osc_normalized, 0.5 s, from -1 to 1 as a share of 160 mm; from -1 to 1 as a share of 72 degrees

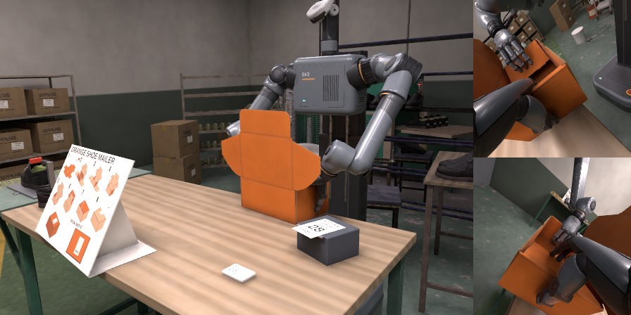R 497 -25 865, 3 16 -99, 15 97 17, 76, tips 17 1 124, 28 93 125, 6 94 124, -17 94 121. L 531 189 814, 0 1 -100, 16 99 1, 4, tips 17 -38 123, 25 -58 123, 6 -59 124, -14 -59 120. Base. Camera 1584 755 1239, -75 -63 -21, -64 77 -4

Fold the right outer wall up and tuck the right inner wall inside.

[-0.003, 0.007, -0.061, -0.100, 0.012, 0.011, -0.57, 0.000, 0.000, 0.000, 0.000, 0.000, 0.000, 0.000, 0.000, 0.000, 0.000, 0.000, 0.000, 0.000, 0.000, 0.000, 0.000, 0.000, 0.000, 1.00, 0.000, 0.000, 0.000, 0.000, 0.000, 0.000, 0.000, 0.000, 0.000, 0.000, 0.000, 0.000, 0.000, 0.000, 0.000]
